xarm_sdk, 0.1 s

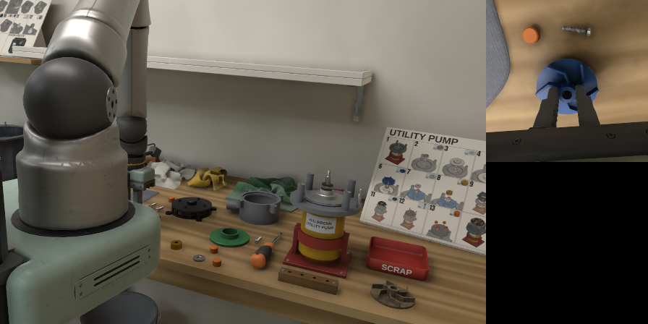R 398 252 38, 0 0 -100, 11 -99 0, 21. Base. Camera -325 -480 448, 84 48 -25, 51 -86 7
arm.set_servo_cartesian([398.1, 251.9, 38.4, 179.8, -0.2, 6.1])
arm.set_gripper_position(165)
base.move(0.0, 0.0, 0.0)

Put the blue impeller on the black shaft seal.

arm.set_servo_cartesian([405.9, 223.4, 76.3, 179.8, -0.1, 6.0])
arm.set_gripper_position(11)
